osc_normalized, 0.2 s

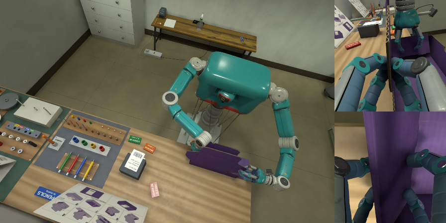R 513 -79 46, 1 2 -100, 64 77 2, 49, tips 0 -29 122, 34 0 122, 0 34 122, -29 0 121. L 552 176 147, 5 -100 -1, -80 -5 60, 0, tips 0 7 122, 8 0 122, 0 -7 123, -8 0 123. Base. Camera 920 -202 1077, -51 -12 -85, -36 93 8

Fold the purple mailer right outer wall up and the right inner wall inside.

[0.000, -0.011, 0.002, 0.000, 0.000, 0.000, 0.47, 0.000, 0.009, -0.004, -0.019, 0.000, -0.012, 0.000, -0.016, -0.012, 0.015, 0.000, -0.013, 0.000, 0.000, 0.000, 0.000, 0.000, 0.000, 1.00, 0.000, 0.000, 0.000, 0.000, 0.000, 0.000, 0.000, 0.000, 0.000, 0.000, 0.000, 0.000, 0.000, 0.000, 0.000]
